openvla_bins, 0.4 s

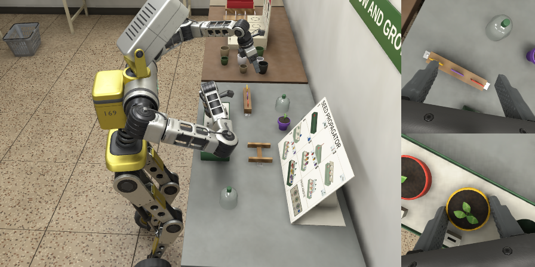R 84 -51 1569, 23 62 75, 59 52 -61, 57. L 255 -324 1643, 38 64 67, 22 64 -74, 80. Base. Camera 1065, -2 -75 -66

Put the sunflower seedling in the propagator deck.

128 130 129 128 128 128 125 128 128 128 128 128 128 184 128 128 128
